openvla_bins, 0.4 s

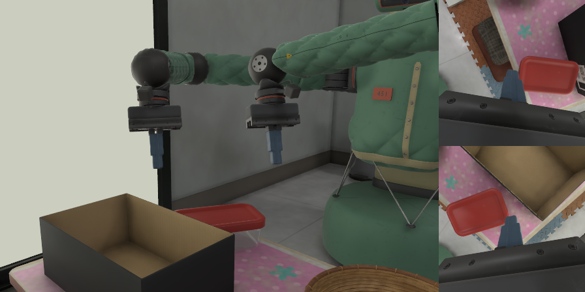R -132 36 816, 8 99 -10, -98 6 -20, 0. L 125 28 843, 7 99 -10, -98 5 -20, 0. Camera 688, 1 -98 -20

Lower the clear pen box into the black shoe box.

130 148 125 124 111 127 0 125 147 139 121 111 125 0
